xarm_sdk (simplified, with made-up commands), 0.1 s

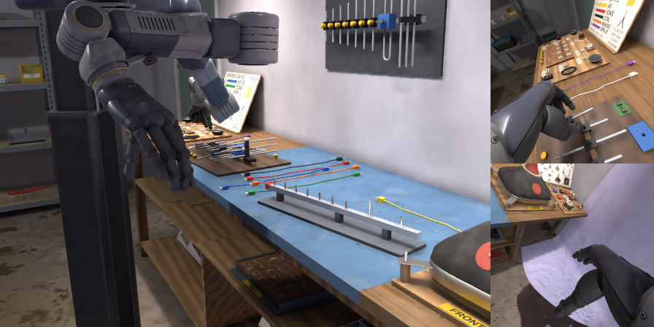R 291 -459 264, 0 0 -100, 94 -34 0, 96, tips 15 -12 123, 21 106 124, 4 106 125, -13 107 122, -28 104 102. L -82 810 110, 22 27 -94, 71 -71 -4, 13, tips 15 -27 124, 15 -66 125, 6 -44 75, -10 -40 66, -21 -39 60. Base. Camera 604 -1095 452, -26 93 -24, 97 26 -4
right.set_servo_cartesian([291.4, -458.9, 264.3, -179.7, 0.0, 70.2])
right.set_gripper_position(850)
right.move_thumb(15.0, -12.0, 123.1)
right.move_index(21.1, 105.7, 124.2)
right.move_middle(4.0, 106.3, 125.3)
right.move_ring(-12.5, 106.7, 121.6)
right.move_little(-28.1, 104.4, 102.2)
left.set_servo_cartesian([-81.7, 810.2, 109.8, -177.8, -20.0, 44.2])
left.set_gripper_position(113)
left.move_thumb(14.6, -27.2, 124.2)
left.move_index(14.9, -66.3, 125.0)
left.move_middle(6.3, -43.7, 74.5)
left.move_ring(-9.8, -40.2, 65.9)
left.move_little(-21.3, -39.0, 59.7)
base.move(0.0, 0.0, 0.0)

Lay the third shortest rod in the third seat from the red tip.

right.set_servo_cartesian([291.3, -458.7, 264.3, -179.7, -0.1, 70.2])
left.set_servo_cartesian([-80.1, 810.2, 105.8, -177.8, -20.0, 44.2])
left.move_index(14.7, -66.8, 125.1)
left.move_middle(6.2, -43.6, 74.2)
left.move_ring(-9.8, -40.4, 65.3)
left.move_little(-20.6, -38.8, 59.3)
base.move(0.1, 0.0, 0.0)
